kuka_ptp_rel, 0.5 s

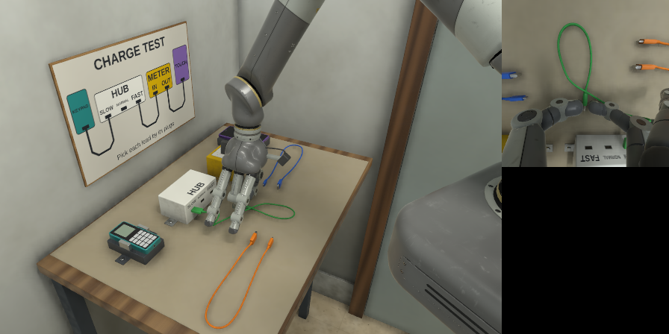R joints -2 53 11 100 -16 36 -120, 583 126 18, -6 8 -99, -58 81 11, 7, tips 0 -16 158, 30 125 157, 0 15 160, -30 123 159. Torso joints 850. Base. Camera -57 481 591, 73 -42 -54, -51 -86 0

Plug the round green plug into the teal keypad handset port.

PTP_REL {A1 0.37, A2 1.12, A3 0.11, A4 0.40, A5 0.01, A6 -1.84, A7 0.00}
GRIP(6.9)
